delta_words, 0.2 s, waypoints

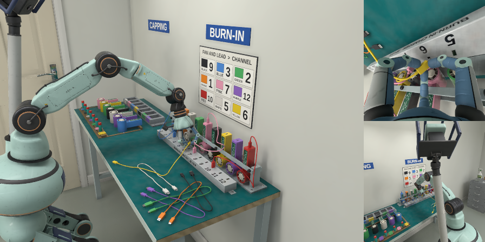R 31 630 1272, 26 93 -25, 54 8 84, 16, tips 0 -17 132, 15 8 131, -13 7 132. Base. Camera 683, 0 37 93, 100 1 0

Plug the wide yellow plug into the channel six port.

R down 1 tipaway 0 close 15t500504498i499499499m503495497 B500500500
